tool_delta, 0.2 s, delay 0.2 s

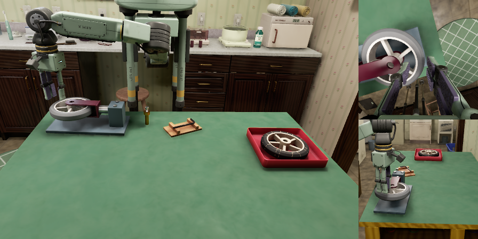R -417 371 833, 0 100 0, -96 0 28, 35. Base. Camera 486, 2 48 88, 100 -4 0

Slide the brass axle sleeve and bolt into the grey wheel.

R475425477500500489500 B500500500
